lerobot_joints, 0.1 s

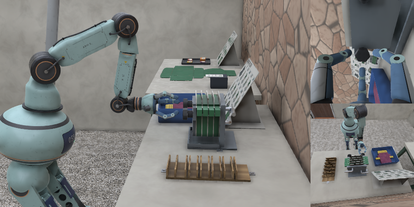R joints -26 52 132 26 -102 -150, 503 147 941, 100 0 1, 1 47 -88, 58, tips 0 -37 147, 32 19 147, -32 19 147. Torso joints 280. Base. Camera 622 -1631 1429, -11 96 -26, 99 11 -1
{"j1.pos": -26.1, "j2.pos": 52.4, "j3.pos": 131.7, "j4.pos": 26.4, "j5.pos": -101.8, "j6.pos": -149.8, "grip.pos": 41, "thumb_x.pos": 0.0, "thumb_y.pos": -37.3, "thumb_z.pos": 146.8, "index_x.pos": 32.3, "index_y.pos": 18.6, "index_z.pos": 146.8, "middle_x.pos": -32.0, "middle_y.pos": 18.6, "middle_z.pos": 146.9, "t1.pos": 280.0, "forward.pos": 0.0, "left.pos": 0.0, "turn_left.pos": 0.0}

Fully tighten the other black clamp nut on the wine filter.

{"j1.pos": -27.2, "j2.pos": 52.3, "j3.pos": 131.3, "j4.pos": 27.3, "j5.pos": -101.2, "j6.pos": -163.6, "grip.pos": 41, "thumb_x.pos": 0.0, "thumb_y.pos": -37.4, "thumb_z.pos": 146.8, "index_x.pos": 32.2, "index_y.pos": 18.6, "index_z.pos": 146.9, "middle_x.pos": -31.9, "middle_y.pos": 18.6, "middle_z.pos": 147.0, "t1.pos": 280.1, "forward.pos": 0.1, "left.pos": 0.0, "turn_left.pos": 0.0}
